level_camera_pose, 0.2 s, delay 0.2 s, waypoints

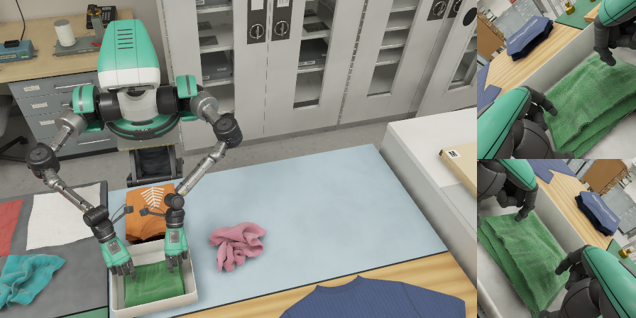R -388 1216 671, 3 100 -7, 61 -7 -79, 38, tips 15 10 125, 15 83 126, 6 43 74, -10 40 66, -22 39 59. L -240 1227 706, -5 100 -8, -10 7 99, 39, tips 15 -10 124, 15 -84 125, 7 -43 74, -10 -40 66, -21 -39 60. Base. Camera 2077, 0 71 70, 100 1 0
R403804418503600493561493421038t500500500i500500500m500500500r500500500l500500500 L440807426495600492490507599039t500500500i500500500m500500500r500500500l500500500 B500500500

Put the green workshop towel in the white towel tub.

R403803418503600493561493421039t501500500m500500499l500500499 L440805427495600492490508599039t500501500r500500499l501500500
